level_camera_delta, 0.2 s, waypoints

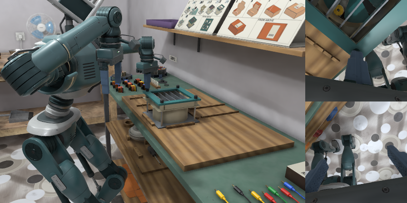R -129 234 843, 0 100 0, -19 0 -98, 110. L -24 362 1286, 1 100 -1, -62 0 -78, 0. Base. Camera 1333, 0 33 95, 100 -1 0

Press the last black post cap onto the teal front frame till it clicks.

R501500501 L500493500500500501500 B500500500
